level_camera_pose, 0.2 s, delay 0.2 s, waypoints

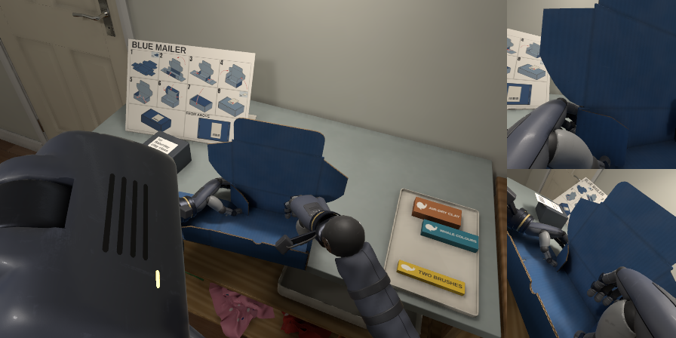R 106 696 533, -8 96 26, -28 -27 92, 52, tips 15 13 124, 21 80 126, 4 80 126, -12 81 122, -27 83 109. L -27 777 685, 85 51 8, -22 48 -85, 48, tips 21 -18 122, 21 -82 125, 4 -80 126, -13 -81 122, -27 -83 109. Base. Camera 1601, 1 69 72, 100 -1 0
R527674383492596526472473592052t500500500i500500500m500500500r500500500l500500500 L493694421585551508478548415048t500500500i500500500m500500500r500500500l500500500 B500500500

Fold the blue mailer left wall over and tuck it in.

R524676388492599508434489574050 L493697421584554508476549416062t489515499i501501500
